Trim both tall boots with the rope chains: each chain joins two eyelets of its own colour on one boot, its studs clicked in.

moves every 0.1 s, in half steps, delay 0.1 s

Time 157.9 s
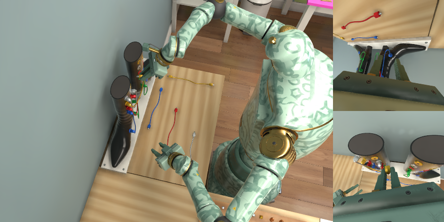C561 R479780444438578491487501599012e554745508 L494833391446558562425501434034e551773295

R479514455
R478510469
R479502485
R480498496
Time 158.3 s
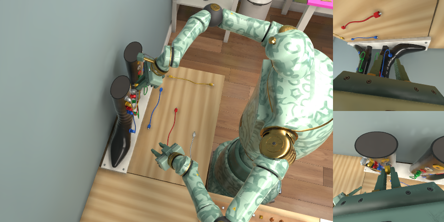C561 R474783436439579491487501599012e550747499 L494833391446558562425501434034e551774295

R478498499
R478498499
R477498501
L496502499500500500500
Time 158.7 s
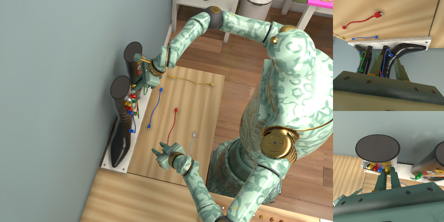C561 R472783435440580491487501599012e549747496 L495833391446557562425501434034e551774295

R485500501
R496500501
R502500498
hold
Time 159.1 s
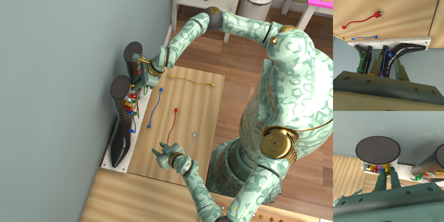C561 R471783435440579491487501599012e549747496 L495833391446557562425501434034e551774295

R502500498
hold
hold
R490500500
R481498502
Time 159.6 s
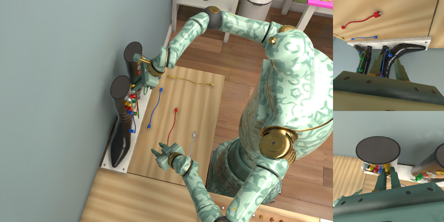C561 R471783435439579491487501599012e549747497 L494833391446558562425501434034e551774295

R479498504 L498500500
hold
R489500502
R498500502
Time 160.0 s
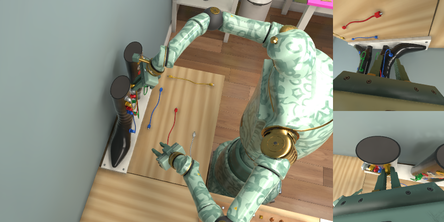C561 R471783435440580491487502599012e549748496 L495833391446557562425501434034e551774295

hold
hold
hold
R500500500
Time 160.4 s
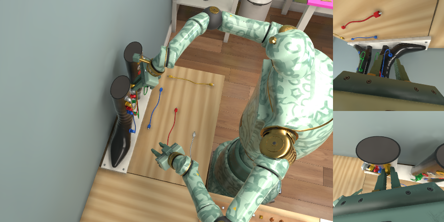C561 R471783435439579491487501599012e549748497 L494833391446557562425501434034e551774295

hold
R502498498
R504498499
hold
hold
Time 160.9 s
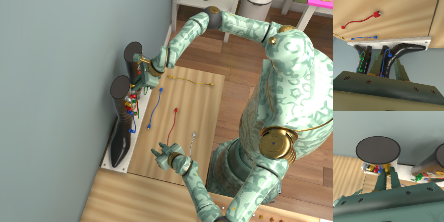C561 R471783435439579491487501599012e549747497 L494833391446558562425501434034e551774295

R494498501
R485498503
R481498502
R481500504
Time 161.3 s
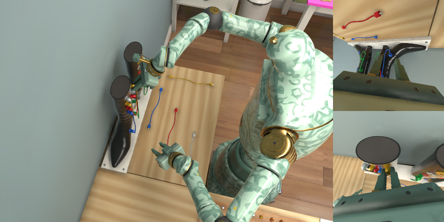C561 R471783435440579491487501599012e549748496 L495833391446557562425501434034e551774295

R481500504
hold
R489500502
R496500501
R498500502
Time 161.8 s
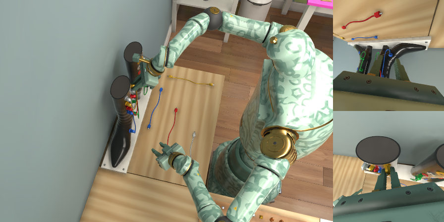C561 R471783435440579491487501599012e549748496 L495833391446557562425501434034e551774295

hold
hold
R496500501500500502515
hold
R498500500
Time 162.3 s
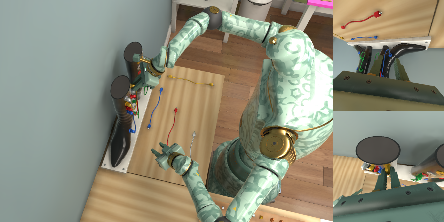C561 R471783435439579491487501599024e549748497 L494833391446557562425501434034e551774295

hold
hold
hold
R502498500
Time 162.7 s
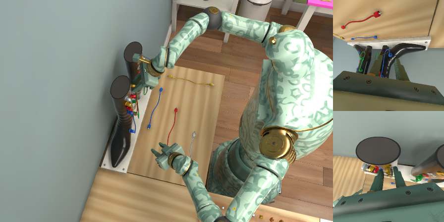C561 R471783435439579491487501599027e549748497 L494833391446557562425501434034e551774295

R512496503
R524494503
R536504504500494500500e511490527
R544522504500486498500e513502536
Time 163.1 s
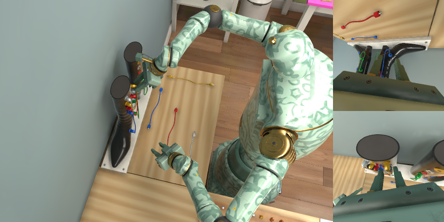C561 R474783436439578490486501599027e550747499 L494833391446557562425501434034e551774295

R539552500500474498500e512536539
R526584495500462498500
R516604493501454496500
R512612492501452496500
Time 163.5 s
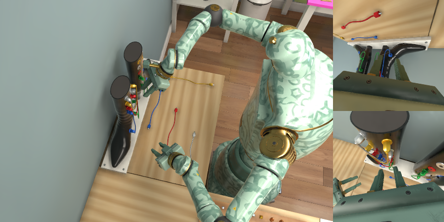C561 R481797435443579477464501593027e553754507 L494833391446558562425501434034e551773295

R510614492500450498500
R510614492500448498500
R508616492502450498500
R508616490502450500500
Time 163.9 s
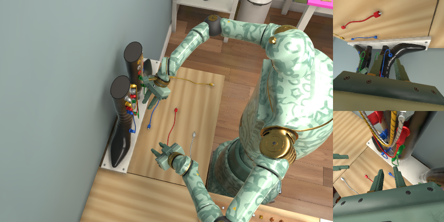C561 R483822434457580459432502573027e556772509 L494833391446558562425501434034e551773295

R508614492502452500500
R508610492502456500500
R508594493502466500500
R505574497502478500500
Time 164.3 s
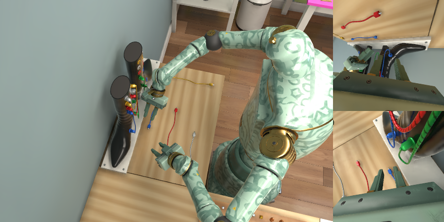C561 R484847432473581448412501547027e557787502 L494833391446558562425501434034e551773295

R504546499
R502520500502496502500
hold
R500500500500500500500
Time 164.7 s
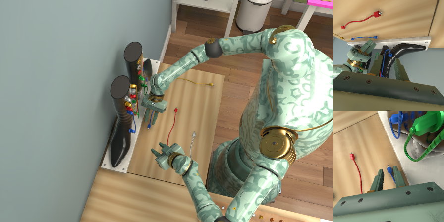C561 R484856431477581446408500540027e558793495 L494833391446558562425501434034e551773295

hold
hold
R498512498500504500500
R497526493500506500500
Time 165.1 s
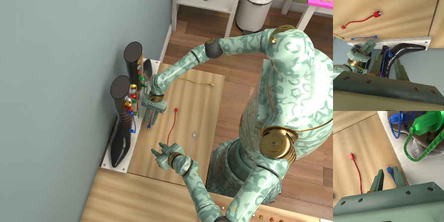C561 R484857431476581447409501541027e558793495 L494833391446558562425501434034e551773295

R500534492500506500500
R499532494500506500500
R498518498
hold
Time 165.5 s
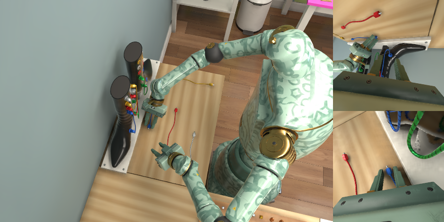C561 R484863430475581447410501545027e559796491 L494833391446558562425501434034e551773295

hold
R502500500500502500473 L500500500500500500526
hold
hold
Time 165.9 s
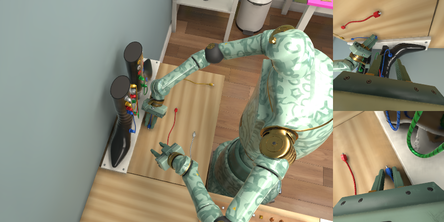C561 R483863430474581448411501546014e559796491 L494833391446558562425501434054e551773295

L502498500
hold
hold
R502496502
R504484509
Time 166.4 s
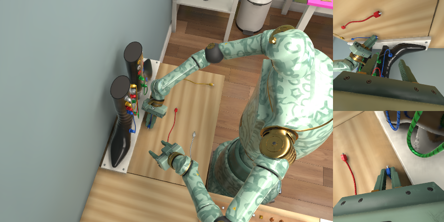C561 R484863430474581448411501546014e559796491 L494833391446558562425501434060e551773295

R505468522500504502500e501482543
R510448539500512500500
R514430556500518500500
R518422569500526500500
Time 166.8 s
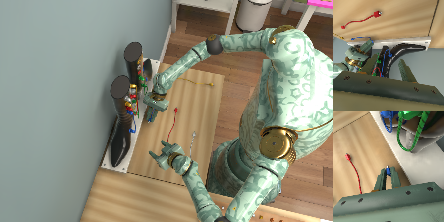C561 R485855436470581450414500551014e560792500 L494833391446557562425501434060e551773295

R519418580500534500500
R519418582498536500500
R519418584498538498500
R520422586500538498500
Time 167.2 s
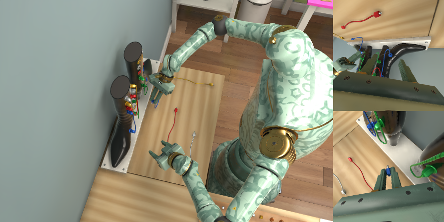C561 R489837454459581458429500571014e566782520 L494833391446557562425501434060e551773295

R521426591500538500500
R522434595500538500500 L501500504
R522438595500538500500 L503500513
R517446582500532500500 L510504537
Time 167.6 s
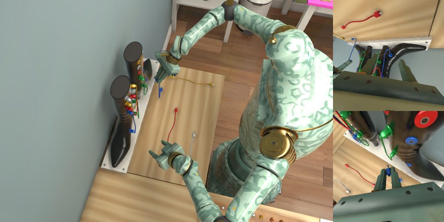C561 R495821476448581473455501589014e579771537 L495833392446558562425501434060e550774296

R513452564500524500500e531464527 L519506563
R508458539500516498500 L525508590
R504464517 L528512604
R501466506500502500500 L531512613
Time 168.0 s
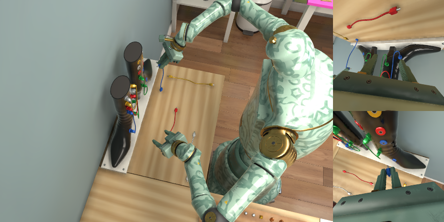C561 R497812485446582480467501594014e584766541 L499835407446558562425501434060e545780303

R500464500 L531512613
R504452499500502500500 L531510613
R509438498500504500500 L533510612
R512428490500508500500 L531510611
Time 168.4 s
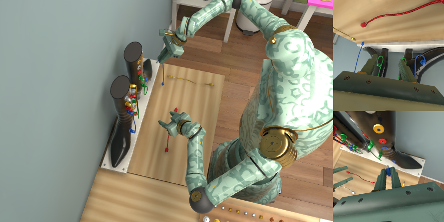C561 R497803485445581480468501595014e584762541 L505838433446558562425501434060e536793324

R516424481500510500500 L531510611
R516440473500512500500 L529512611
R515460468500512500500 L526510608
R515480468500512500500 L508506594
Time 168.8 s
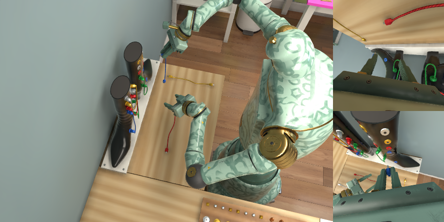C561 R501789480444581486477501597014e582753540 L512841460446558562425501434060e534803354

R516492467500514500500 L493504580
R516498467500512500500 L484500562
R515498470500510500500 L485498552
R511500480500508500500 L501498541
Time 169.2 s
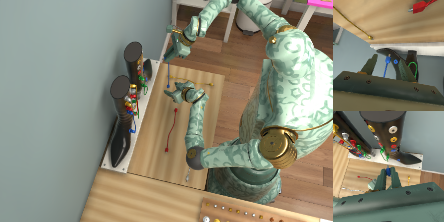C561 R504788474443582491485501599014e579751538 L510841474446557562425501434060e535802367

R506500489 L519496533
L518496520
L512498509
hold
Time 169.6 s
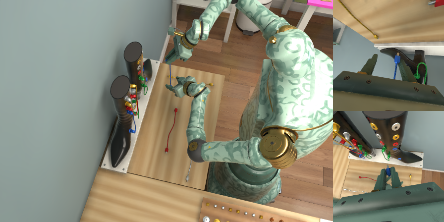C561 R505788472443582492488501599014e577750536 L513841481446557562425501434060e536802374

hold
L500498500
hold
hold
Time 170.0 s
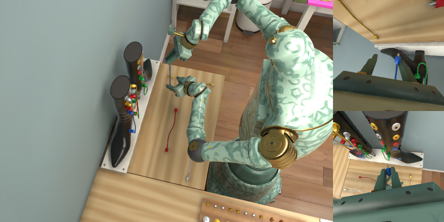C561 R505788472443582492488501599014e577750536 L513841481446557562425501434060e536802375

R500498498
hold
hold
L500500500500500500460
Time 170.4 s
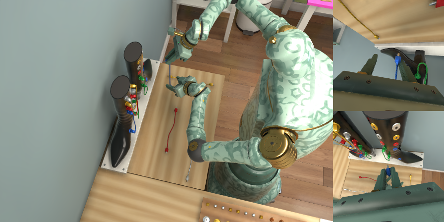C561 R505788472443582492488501599014e577750536 L513841481446557562425501434060e536802375

L500500500500500500460
L502498498500500502460
L502498498500500502470
L500500500500500500500
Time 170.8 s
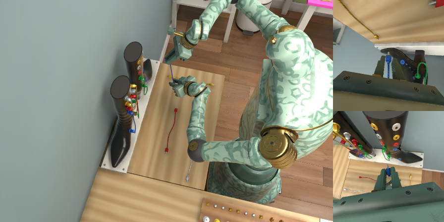C561 R505788472443582492488501599014e577750536 L513841481446557562425500434020e536802375

L500500500
hold
hold
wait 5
R500506502500502498500 L499498496506494491500
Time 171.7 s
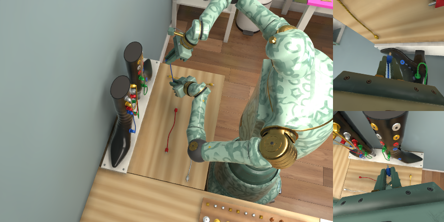C561 R505788472443582492488501599014e577750536 L513841481446557562425501434012e536803375

R499514506 L495496493512486482500
R495528511501504496500 L489494485522472466500
R492540517501506494500 L484492478531460452500
R489548520501508494500 L482492471537452443500
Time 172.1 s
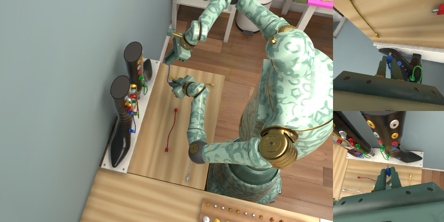C561 R504791473444583493490501599014e577751536 L512840479447559561434517427012e538805373

R487550520499508494500 L480490471540446439500
R489552522499506494500 L480490471538442437500
R489556522501506494500 L480492471536440436500
R489554524501508494500 L482492471536440438500
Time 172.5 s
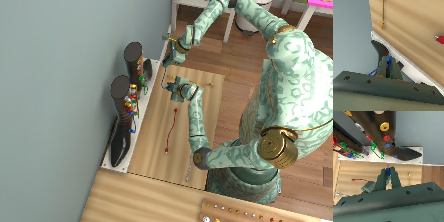C561 R501802478448586496495502600014e576757536 L507838473453565559485560421012e543812369

R489552522499508494500 L482492469536438440500
R489552522499508494500 L482490471534436440500
R489552522501508494500 L483492474531436441500
R489552522501506494500 L484492472529436443500
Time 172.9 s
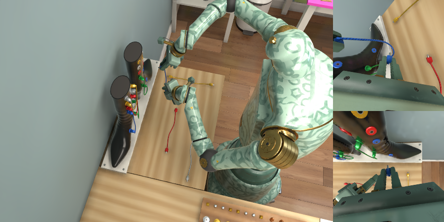C561 R499815483453588499501501600014e575762535 L503836466458571556550570449012e550817370

R489552520499506494500e493516492 L484492472529434443500
R489552522499508494500 L484490472529430443500
R489552522499508494500 L483490474526430444500
R489550520499506494500 L485490476524432448500
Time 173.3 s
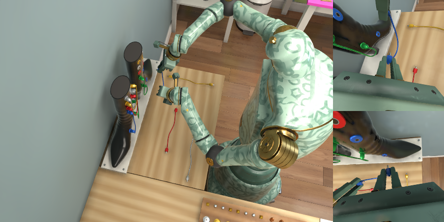C561 R496827488457590502507501600014e574766533 L499835460463577553590543500012e557820377

R489548520499506494500 L487492477521434451500e511494533
R492536517501506496500 L490492481514448462500e497492516
R496526509500504498500 L491492486510462474500e494494509
R499512504500502498500 L495496493505480485500e495496503
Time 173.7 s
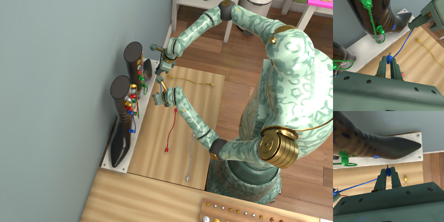C561 R493837492462592503512501599014e573771531 L496833455468581549588507547012e560820383

R500504502
L500498500500498500500e493500492
hold
R502498500
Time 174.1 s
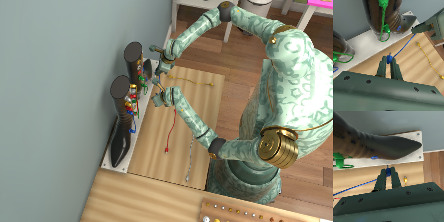C561 R493839493462593504513501599014e572772530 L495833454469582548584500555012e559819383

hold
hold
hold
hold
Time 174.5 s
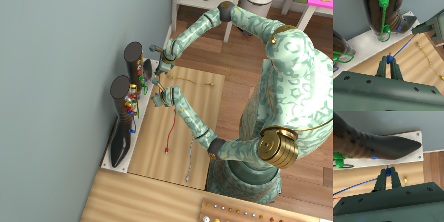C561 R493839493462593504512501599014e572772531 L495833454469582548583500555012e559819383

hold
R492502488
R483506474
R473510463
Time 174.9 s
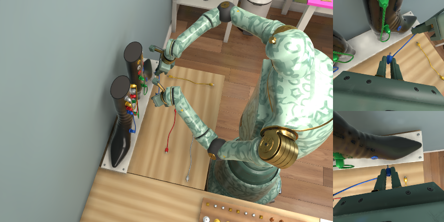C561 R492839492462593504512501599014e571772530 L495833454469582548583500555012e559819383

R468512460
R471510473
R477506491
R485502501
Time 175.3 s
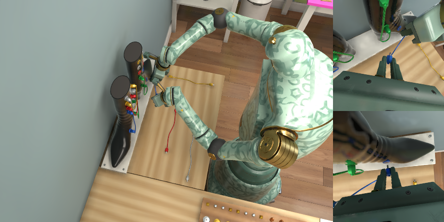C561 R486842485463593504513501599014e565774522 L495833454469582548583500555012e559819383

R491500504
hold
R496498501
hold
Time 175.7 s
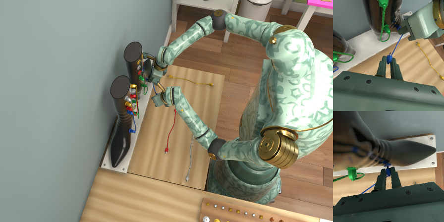C561 R484842485463593503512501599014e564775521 L495833454469582548583500555012e559819383

hold
hold
hold
hold
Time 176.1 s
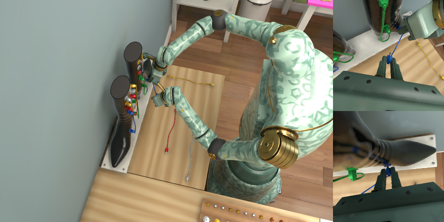C561 R484842485463593504512501599014e564775521 L495833454469582548583500555012e559819383

R498498502500500502510
R498498502500500502504
hold
L502498498
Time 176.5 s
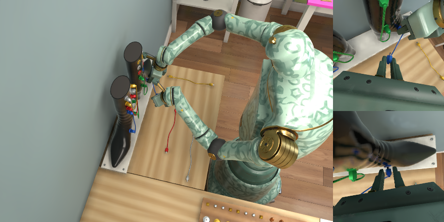C561 R483842485463593503512501599018e564775521 L495833454469582548583500555012e559819383

R504500499
R524500495
R542500493
R534500495
